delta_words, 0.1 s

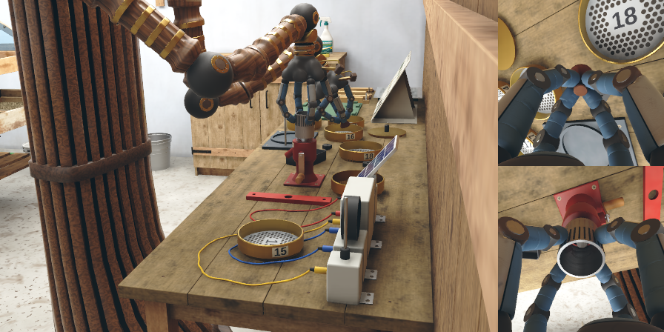R 152 354 1634, 0 100 0, -98 0 -21, 52, tips 0 -36 178, 36 0 178, 0 36 177, -36 -1 178. L 312 428 1952, 40 90 17, 14 12 -98, 11, tips 0 15 178, 15 0 179, 0 -15 179, -15 0 178. Camera 555, -1 29 96, 100 4 0

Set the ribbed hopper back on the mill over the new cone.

R left 1 down 7 cw 1 close 15t500518491i474500487m500474487r526500487 L right 0 close 10t501479487i470503479m503530480r527500481
